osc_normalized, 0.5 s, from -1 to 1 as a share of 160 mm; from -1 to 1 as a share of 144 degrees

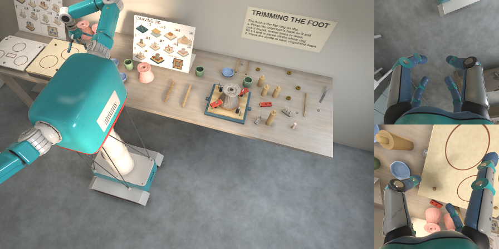R 329 -473 181, -5 -1 -100, 89 -45 -4, 69, tips 0 -46 123, 94 0 110, 0 36 117, -95 0 110. L 353 376 185, 0 1 -100, -89 -45 0, 53, tips 0 33 123, 33 0 123, 0 -33 123, -33 0 123. Base. Camera -681 537 1256, 15 -50 -86, -96 -28 0

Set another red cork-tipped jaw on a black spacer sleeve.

[-0.093, -0.428, -0.036, -0.013, 0.012, -0.107, 0.42, 0.000, 0.102, -0.075, 0.000, 0.000, 0.000, 0.000, -0.066, -0.010, 0.000, 0.000, 0.000, 0.000, 0.000, 0.000, 0.000, 0.000, 0.000, 0.16, 0.000, 0.000, 0.000, 0.000, 0.000, 0.000, 0.000, 0.000, 0.000, 0.000, 0.000, 0.000, 0.000, 0.000, 0.000]
